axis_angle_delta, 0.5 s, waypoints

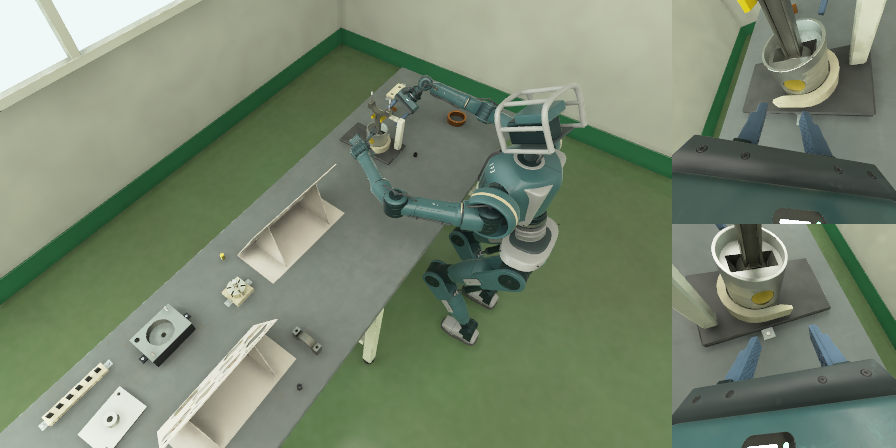R 665 -207 84, 40 59 -70, 92 -22 34, 68. L 669 24 89, 36 -72 -60, -84 3 -54, 46. Base. Camera -46 1217 1409, 35 -47 -81, -82 -58 -1

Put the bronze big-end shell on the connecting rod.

right position: 0.3 -2.7 -0.9; rotation: -0.04 0.49 -0.87 32.6; gripper: 8.8
left position: 0.0 0.0 0.0
base: 0.0 0.0 0.0
